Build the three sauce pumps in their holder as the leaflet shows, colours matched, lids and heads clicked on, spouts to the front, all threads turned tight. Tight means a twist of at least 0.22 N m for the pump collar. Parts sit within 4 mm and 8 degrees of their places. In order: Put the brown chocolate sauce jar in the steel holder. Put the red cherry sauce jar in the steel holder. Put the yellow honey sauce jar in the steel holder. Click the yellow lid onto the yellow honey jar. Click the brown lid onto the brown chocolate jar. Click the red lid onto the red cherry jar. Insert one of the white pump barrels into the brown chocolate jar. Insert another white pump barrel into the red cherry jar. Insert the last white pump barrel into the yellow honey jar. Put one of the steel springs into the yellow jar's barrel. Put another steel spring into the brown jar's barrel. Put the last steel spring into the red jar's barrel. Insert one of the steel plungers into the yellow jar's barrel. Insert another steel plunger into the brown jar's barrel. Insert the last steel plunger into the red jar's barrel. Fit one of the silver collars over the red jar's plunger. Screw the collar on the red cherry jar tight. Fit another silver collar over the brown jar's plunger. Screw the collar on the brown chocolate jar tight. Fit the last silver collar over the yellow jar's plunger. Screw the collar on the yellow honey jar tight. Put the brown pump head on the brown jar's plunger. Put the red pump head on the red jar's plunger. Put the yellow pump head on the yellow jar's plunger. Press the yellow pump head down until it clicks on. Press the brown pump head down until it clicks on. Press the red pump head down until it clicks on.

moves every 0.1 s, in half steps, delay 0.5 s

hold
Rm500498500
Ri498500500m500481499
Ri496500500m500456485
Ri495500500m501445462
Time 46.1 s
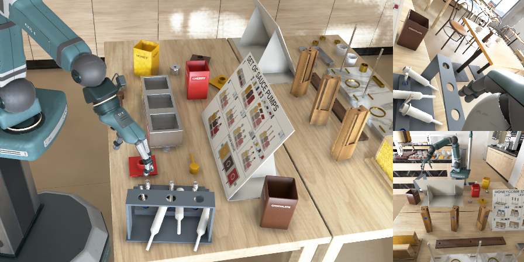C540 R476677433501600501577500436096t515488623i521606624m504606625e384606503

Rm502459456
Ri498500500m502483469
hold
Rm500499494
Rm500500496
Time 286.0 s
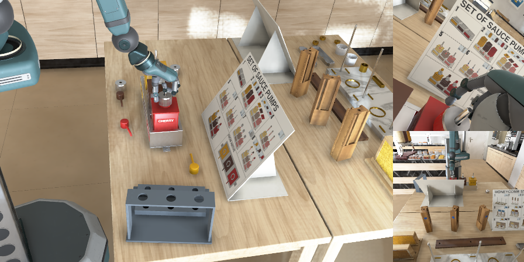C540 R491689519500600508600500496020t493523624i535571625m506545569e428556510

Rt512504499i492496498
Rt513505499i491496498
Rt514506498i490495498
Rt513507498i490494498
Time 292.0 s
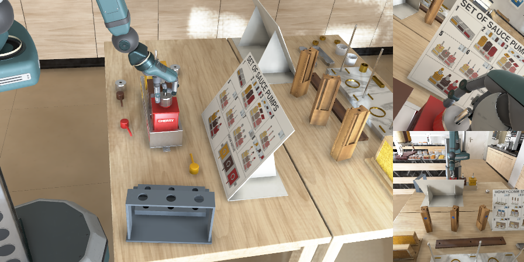C540 R491690519500600507600500496013t494527624i535566625m507545569e428556510

R500500500t514505499i490495499
Rt514507498i490494498
Rt513509498i490493498
Rt511510498
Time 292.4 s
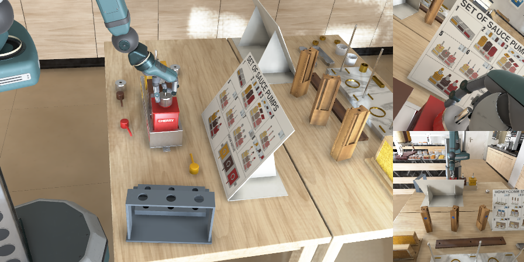C540 R491690519500600507600500496015t497526625i532567625m507545569e428556510

Rt506501500i495501500
Rt503498499i498503500
Rt501496499i498505500
Rt497497500i502503500
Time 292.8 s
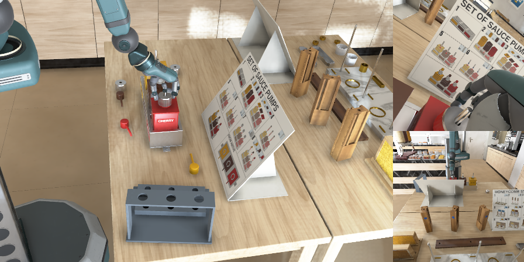C540 R491690519500600508600500496024t509520625i520572625m507545569e428556510

Rt489499500i511501500
Rt481504500i518496500
Rt480509500i520491500
Rt487510500i512491500
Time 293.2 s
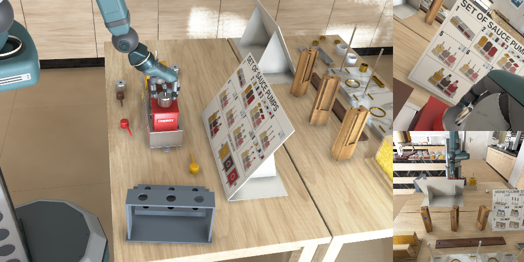C540 R491690519500600508600500496027t517518624i514576625m507545569e428556510

Rt497511500i502490499
Rt505511500i495490499
Rt508511500i494490498
Rt509507500i495494499
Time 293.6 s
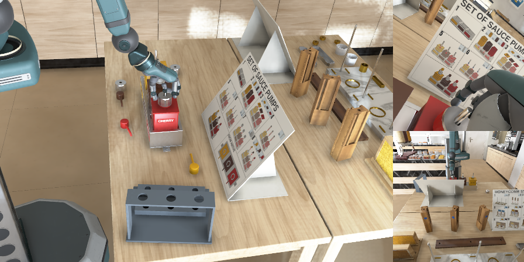C540 R491690519500600508600500496027t502518624i528576625m507545569e428556510

Rt509505500i494495498
Rt511504500i493496499
Rt512504499i492496498
Rt513505499i491496498
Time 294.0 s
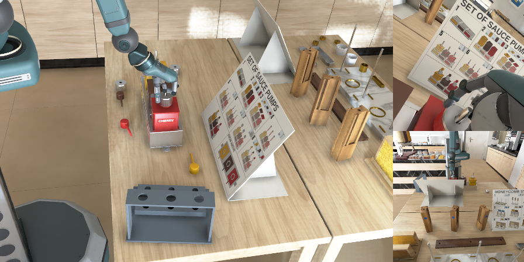C540 R491690519500600508600500496012t495528624i534566625m507545569e428556510

Rt514506498i490495498
Rt514508499i491494499
Rt512509498i492492499
Rt510510498
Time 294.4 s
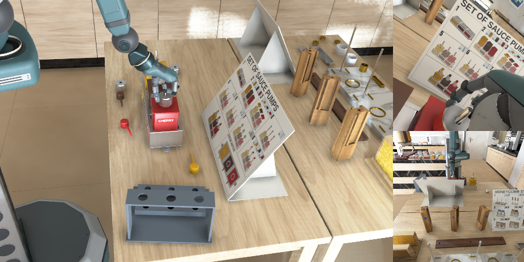C540 R491690519500600508600500496017t499525624i530568625m507545569e428556510

Rt505499500i497502500
Rt502496500i498504500
R500502500t500496500i500504500
Rt492498500i507502500
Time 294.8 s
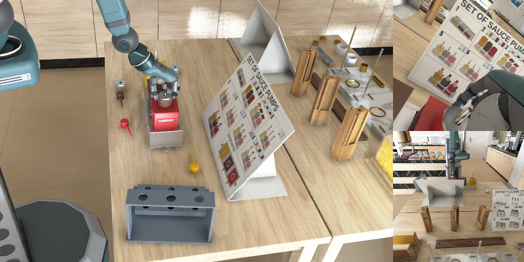C540 R491690519501600508600500496024t511520625i518573625m507545569e428556510

Rt484502500i516498500
Rt479507500i520493500
Rt484510499i516491499
Rt493510499i506491499
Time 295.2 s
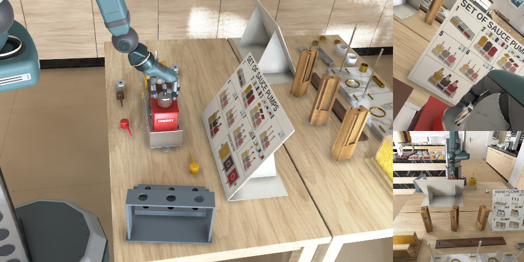C540 R491690519500600508600500496028t517518625i514576626m507545569e428556510

Rt503511500i498490499
Rt507511500i494490499
Rt509508501i495493499
Rt509506500i495495499
